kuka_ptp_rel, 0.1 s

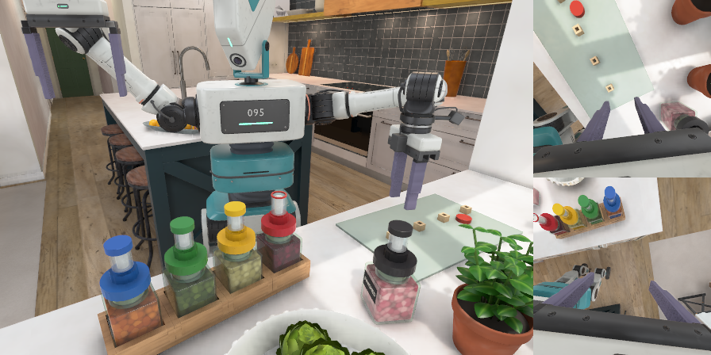R joints -5 136 34 80 -43 115 -162, 342 -378 409, 0 0 -100, 0 -100 0, 128. L joints 113 58 -99 100 -76 98 -49, 450 308 154, 0 0 -100, 100 -3 0, 57. Torso joints 392. Base. Camera 1067 -139 500, -91 17 -39, 18 98 0

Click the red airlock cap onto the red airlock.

L: PTP_REL {A1 -0.43, A2 3.34, A3 -0.16, A4 0.48, A5 -1.14, A6 0.36, A7 -1.67}
